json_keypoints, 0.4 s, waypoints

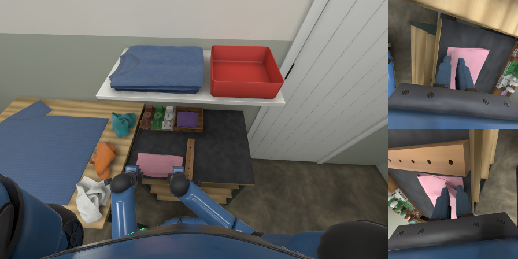R 373 106 29, 49 19 -85, -87 0 -50, 15. L 369 303 29, 50 14 -86, 86 0 50, 15. Head 3 54. Camera 103 4 794, 58 3 -81, 5 -100 0
{"right": {"points": [313.9, 83.0, 131.0, 388.2, 105.6, 37.8, 357.6, 105.5, 20.1]}, "left": {"points": [309.5, 286.8, 132.0, 384.4, 303.5, 38.1, 354.3, 303.3, 20.6]}, "head": [0.051, 0.950]}

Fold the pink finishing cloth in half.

{"right": {"points": [308.3, 80.5, 144.6, 381.3, 102.9, 50.4, 350.4, 102.9, 33.1]}, "left": {"points": [304.7, 284.4, 145.5, 378.2, 301.9, 50.7, 347.9, 301.9, 33.6]}, "head": [0.053, 0.949]}
